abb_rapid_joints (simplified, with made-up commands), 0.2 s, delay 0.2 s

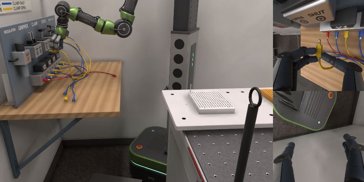R joints 1 -30 44 -23 -29 -10, 5 -217 624, 37 16 -92, 78 48 40, 126, tips 0 -75 146, 12 74 147, -12 74 147. L joints 40 13 102 14 -106 75, 457 571 1074, 1 53 -85, 40 -78 -48, 7, tips 0 15 129, 12 -13 130, -12 -6 131. Torso joints 799. Base. Camera -541 1504 1346, 43 -82 -37, -89 -46 -1
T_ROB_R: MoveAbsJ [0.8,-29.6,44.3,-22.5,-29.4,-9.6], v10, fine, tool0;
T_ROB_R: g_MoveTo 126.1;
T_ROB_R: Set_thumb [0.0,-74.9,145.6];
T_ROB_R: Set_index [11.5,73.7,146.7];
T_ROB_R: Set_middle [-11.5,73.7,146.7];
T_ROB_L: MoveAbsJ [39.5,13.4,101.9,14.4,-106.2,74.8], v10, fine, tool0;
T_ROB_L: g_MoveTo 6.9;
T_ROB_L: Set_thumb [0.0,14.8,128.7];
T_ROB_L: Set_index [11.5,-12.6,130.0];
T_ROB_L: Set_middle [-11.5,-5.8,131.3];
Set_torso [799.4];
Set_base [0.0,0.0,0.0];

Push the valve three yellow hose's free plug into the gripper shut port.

T_ROB_R: MoveAbsJ [0.8,-29.6,44.3,-22.6,-29.4,-9.5], v10, fine, tool0;
T_ROB_R: Set_thumb [0.0,-74.8,145.6];
T_ROB_R: Set_index [11.5,73.6,146.8];
T_ROB_R: Set_middle [-11.5,73.6,146.8];
T_ROB_L: MoveAbsJ [39.3,14.5,100.8,14.4,-106.8,73.9], v30, fine, tool0;
T_ROB_L: g_MoveTo 0.0;
T_ROB_L: Set_thumb [0.0,11.9,127.3];
T_ROB_L: Set_index [11.5,-12.1,129.8];
T_ROB_L: Set_middle [-11.5,-2.3,129.3];
Set_base [-0.1,-0.1,0.0];
